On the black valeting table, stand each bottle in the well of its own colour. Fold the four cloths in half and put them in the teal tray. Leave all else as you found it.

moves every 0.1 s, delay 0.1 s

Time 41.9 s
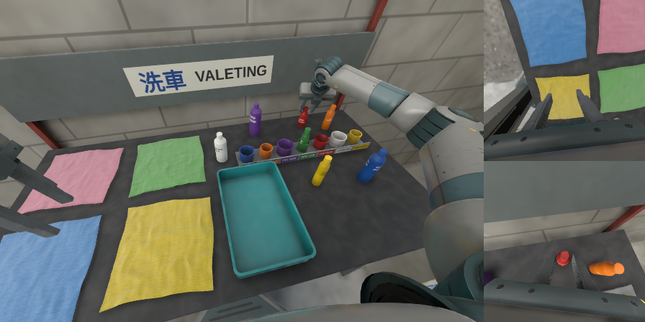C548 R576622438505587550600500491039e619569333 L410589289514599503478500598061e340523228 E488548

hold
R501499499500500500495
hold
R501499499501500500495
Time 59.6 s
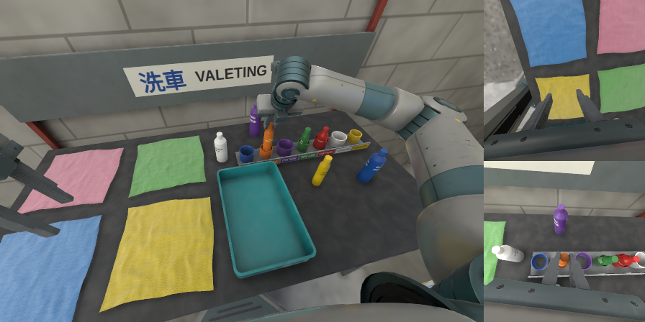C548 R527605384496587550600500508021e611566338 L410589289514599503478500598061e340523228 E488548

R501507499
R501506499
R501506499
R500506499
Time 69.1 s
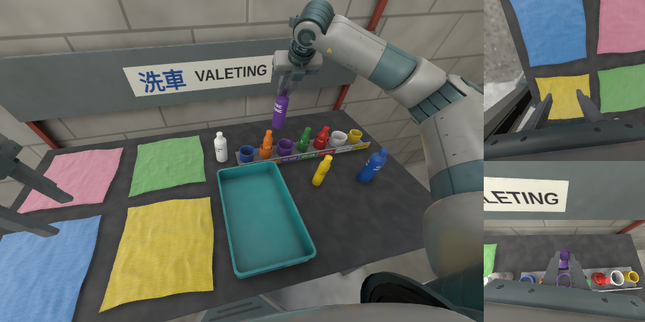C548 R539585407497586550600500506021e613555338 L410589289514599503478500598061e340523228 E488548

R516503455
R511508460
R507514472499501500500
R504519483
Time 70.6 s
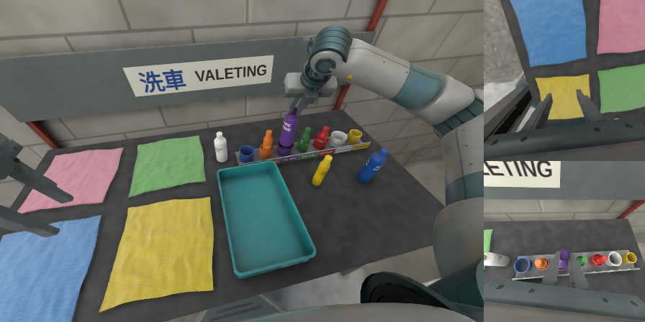C548 R546592389499587550600500503021e624558330 L410589289514599503478500598061e340523228 E488548

R501504499
R501505499
R501505498
R501506498
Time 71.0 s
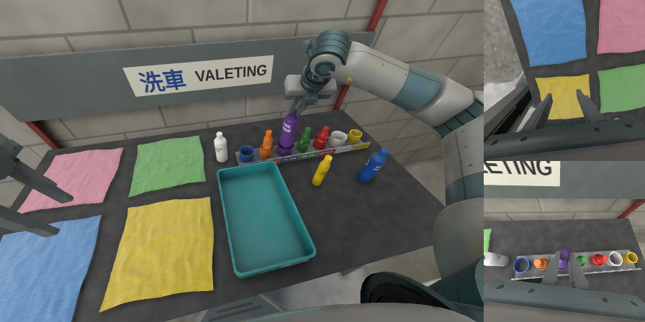C548 R546594389499587550600500503021e625559330 L410589289514599503478500598061e340523228 E488548

R501506499
R501506499
R500505499
R500505499
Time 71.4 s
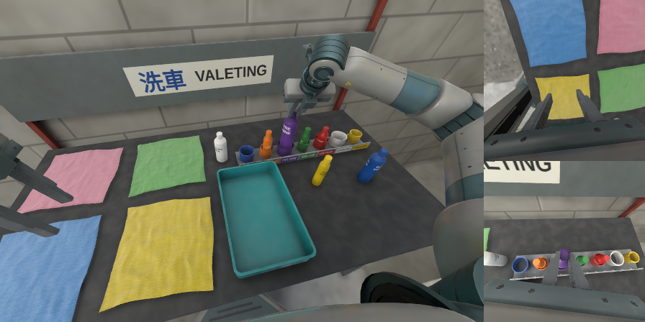C548 R547596389499587550600500503021e625560329 L410589289514599503478500598061e340523228 E488548

R500505499
R500506499
R500506499
R500506499
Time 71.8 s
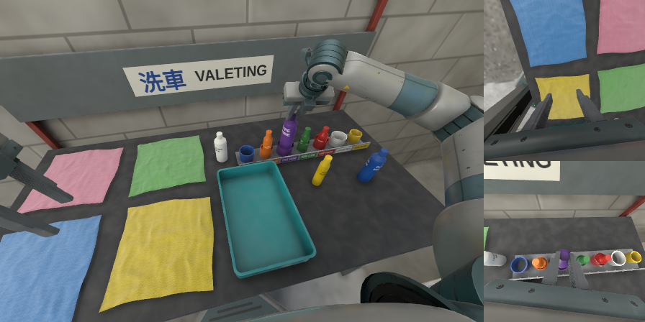C548 R547599389499587550600500503021e625561329 L410589289514599503478500598061e340523228 E488548

R500505499
R501505498
R501505498
R501505498
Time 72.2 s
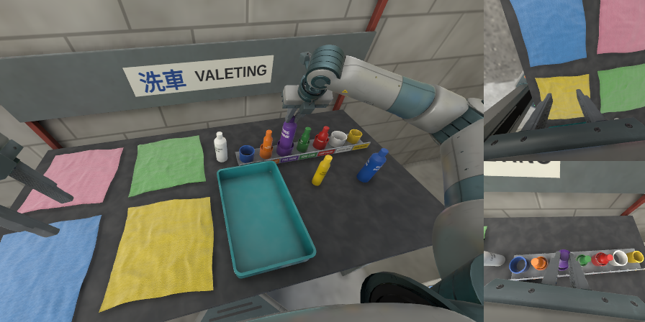C548 R546601389499587550600500503021e626563329 L410589289514599503478500598061e340523228 E488548

R500505499
R500506499
R500506499
R500506499
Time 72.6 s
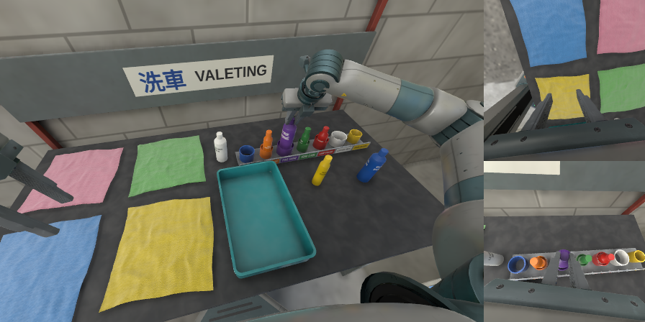C548 R547603389499587550600500503021e626564329 L410589289514599503478500598061e340523228 E488548

R500505499
R500505499
R501506499
R501499499
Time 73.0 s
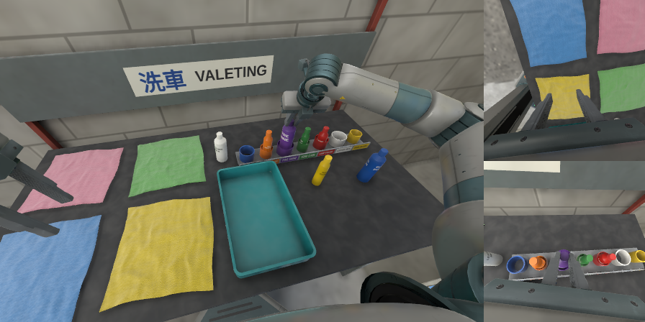C548 R547605389499587550600500503021e626565328 L410589290514599503478500598061e340523228 E488548

hold
hold
hold
hold
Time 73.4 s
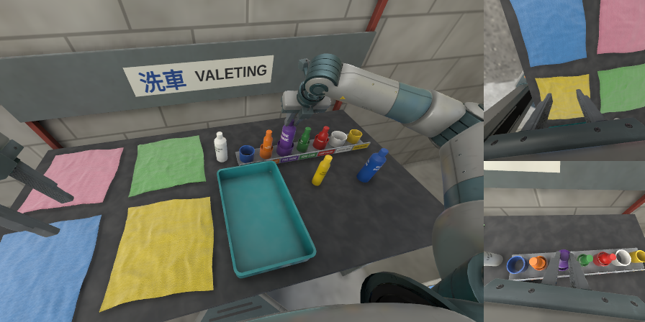C548 R547605389498587550600500503021e626564328 L410589290514599503478500598061e340523228 E488548

hold
R501499499500500500535
hold
hold
R500499499
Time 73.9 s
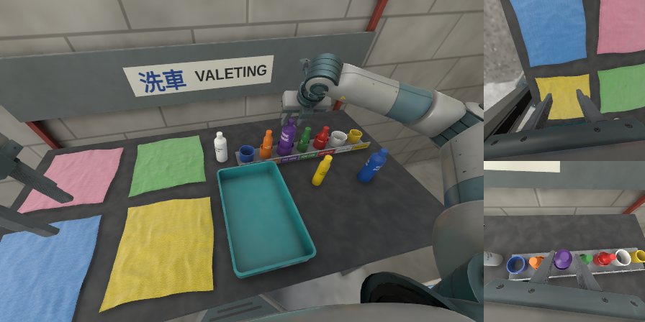C548 R547605389498587550600500503056e626564328 L410589290514599503478500598061e340523228 E488548

R500498499
R500494499
R500489498
R500481497
R498474496
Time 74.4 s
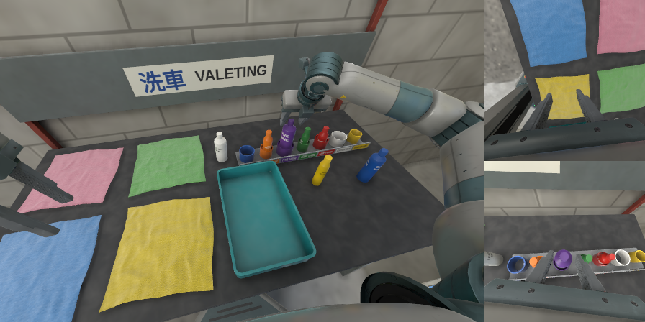C548 R547603389498587550600500503056e626564328 L410589290514599503478500598061e340523228 E488548

R492468495
R481469494500499500500
R466479492500497500500
R454490490500496500500
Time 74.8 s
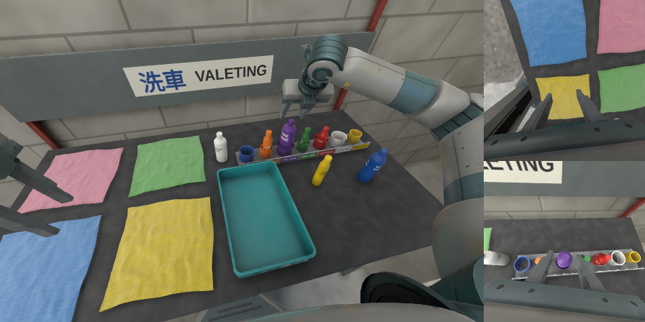C548 R544595388498587550600500504056e623560331 L410589290514599503478500598061e340523228 E488548

R447498489500496500500
R444501489500495500500
R444501489500495500500e455495524
R444501489500495500500e455486522
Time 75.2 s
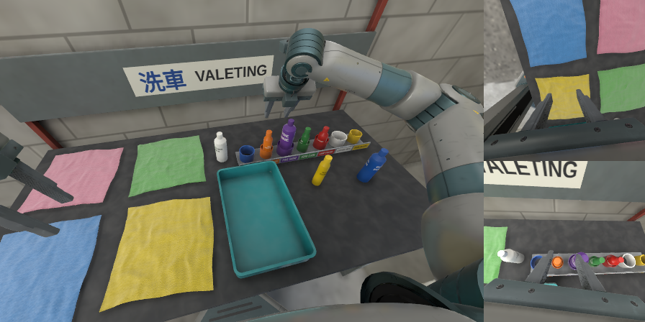C548 R529593385496587550600500508056e611559339 L410589290514599503478500598061e340523228 E488548

R444502489500495500500
R444502489501495500500
R444504489500495500500
R445505489500496501500
